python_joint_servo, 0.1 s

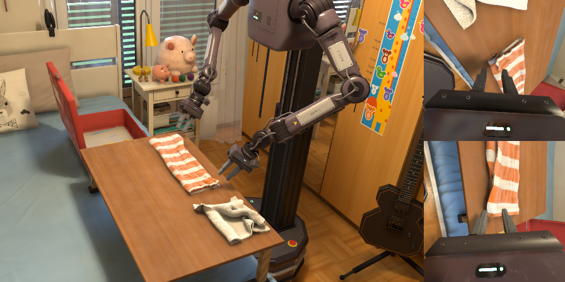R joints -2 51 -63 94 14 -16 -26, 374 -187 819, 61 30 -73, 77 0 64, 30. L joints -19 42 -28 94 -10 -18 122, 382 219 819, 53 -29 -79, 71 -35 61, 30. Torso joints 920. Base. Camera 1144 1392 1751, -44 -75 -49, -88 48 6
right.servo_j([-0.035, 0.891, -1.092, 1.634, 0.236, -0.273, -0.458])
right.gripper.move(0.030)
left.servo_j([-0.326, 0.731, -0.492, 1.638, -0.183, -0.306, 2.126])
left.gripper.move(0.030)
torso.move(0.920)
base.move(0.000, 0.000, 0.000)

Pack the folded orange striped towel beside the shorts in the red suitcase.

right.servo_j([-0.045, 0.907, -1.091, 1.660, 0.242, -0.282, -0.458])
left.servo_j([-0.342, 0.741, -0.486, 1.660, -0.180, -0.312, 2.131])
